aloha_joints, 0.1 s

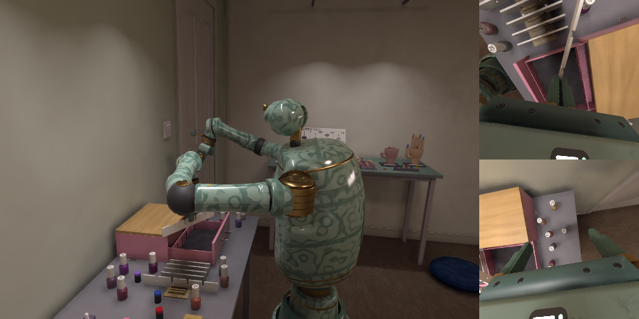R joints 94 58 -60 105 118 -119 -102, 558 -317 267, 38 4 -92, 9 -100 -1, 110. L joints 101 21 -85 101 130 -117 -1, 473 53 167, 0 1 -100, 87 -50 0, 3. Torso joints 252. Base. Camera 97 1113 661, 17 -96 -23, -98 -18 1
[1.771, 0.375, -1.490, 1.765, 2.265, -2.036, -0.017, 0.03, 1.641, 1.020, -1.039, 1.840, 2.067, -2.076, -1.780, 1.00, 0.252, 0.000, 0.000, 0.000]

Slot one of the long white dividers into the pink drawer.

[1.802, 0.270, -1.529, 1.668, 2.261, -1.988, 0.132, 0.00, 1.640, 1.021, -1.038, 1.840, 2.067, -2.075, -1.781, 1.00, 0.252, 0.000, 0.000, 0.000]
